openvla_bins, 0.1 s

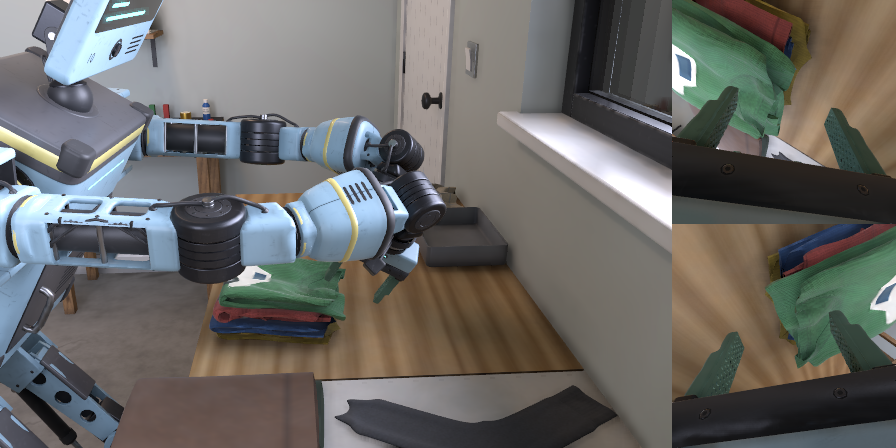R 32 102 1102, -41 65 64, -89 -42 -15, 82. L 35 51 1225, -43 90 -4, 89 43 14, 83. Base. Camera 602, 0 -93 -36

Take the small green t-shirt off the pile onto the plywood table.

126 132 130 128 127 132 201 126 132 129 128 127 132 201 128 128 128
